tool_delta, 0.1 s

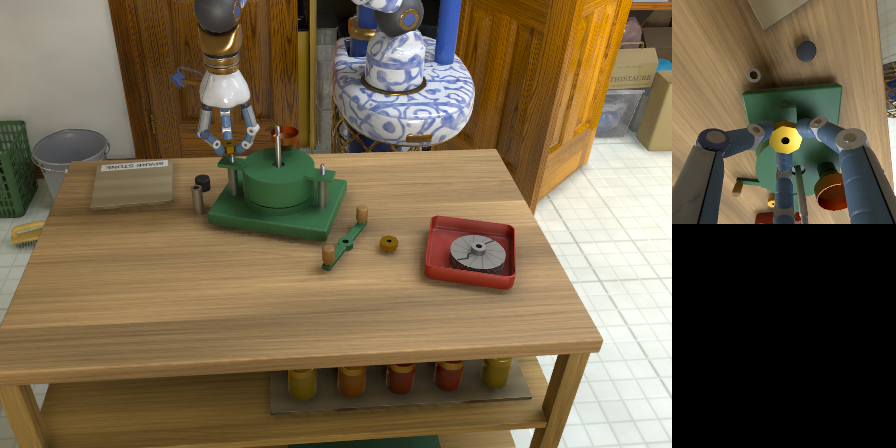R -185 622 1095, 0 100 0, 74 0 67, 25, tips 0 -20 146, 20 10 146, -17 10 145. Base. Camera 761, 1 59 81, 100 -2 0

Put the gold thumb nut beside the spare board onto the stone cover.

R499502501500500500485t500519490i473486483m524488486
